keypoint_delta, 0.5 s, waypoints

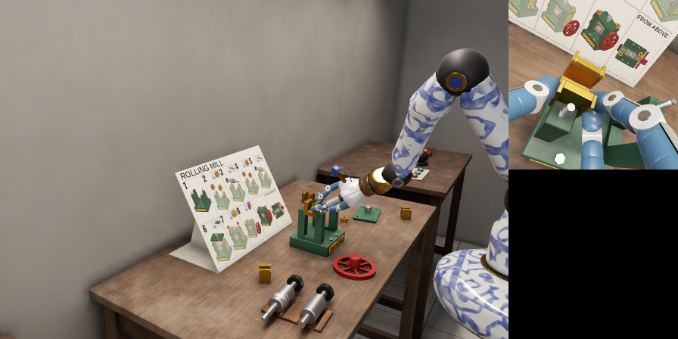R 207 453 1164, -70 54 46, 55 1 83, 17, tips 0 -39 146, 5 2 147, -5 2 147. Base. Camera 1402, 0 28 96, 100 -1 0

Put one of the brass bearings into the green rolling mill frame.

R502561502490499486507500512t500524492i470484473m530484473 B500500500
